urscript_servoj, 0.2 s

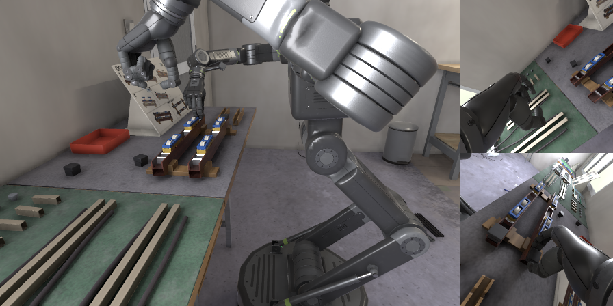R joints 86 54 -85 106 111 -62 -45, 415 -143 918, -2 0 -100, -2 100 0, 34, tips 15 22 125, 24 71 125, 6 72 126, -10 42 57, -22 42 51. L joints 111 95 -74 122 96 -84 19, 350 400 1106, 0 -1 -100, -99 17 0, 19, tips 16 -23 107, 17 -70 108, 6 -43 74, -10 -40 66, -22 -39 59. Torso joints 267. Base. Camera 125 901 1196, 15 -91 -38, -99 -15 -3
servoj([1.4925, 0.9384, -1.4894, 1.8575, 1.9352, -1.0852, -0.7797]) # right
rq_move(163) # right
set_thumb([0.015, 0.022, 0.125]) # right
set_index([0.024, 0.071, 0.125]) # right
set_middle([0.006, 0.072, 0.126]) # right
set_ring([-0.010, 0.042, 0.057]) # right
set_little([-0.022, 0.042, 0.051]) # right
servoj([1.9454, 1.6590, -1.2870, 2.1231, 1.6695, -1.4722, 0.3251]) # left
rq_move(205) # left
set_thumb([0.016, -0.023, 0.107]) # left
set_index([0.017, -0.070, 0.108]) # left
set_middle([0.006, -0.043, 0.074]) # left
set_ring([-0.010, -0.040, 0.066]) # left
set_little([-0.022, -0.039, 0.059]) # left
set_torso([0.267])
set_base([0.000, 0.000, 0.0000])

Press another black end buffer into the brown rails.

servoj([1.4918, 0.9380, -1.4901, 1.8579, 1.9337, -1.0847, -0.7796]) # right
rq_move(144) # right
set_thumb([0.015, 0.019, 0.125]) # right
set_index([0.024, 0.078, 0.125]) # right
set_middle([0.006, 0.074, 0.126]) # right
set_ring([-0.010, 0.040, 0.062]) # right
set_little([-0.021, 0.040, 0.055]) # right
set_little([-0.021, -0.039, 0.059]) # left
set_base([0.000, 0.000, 0.0002])
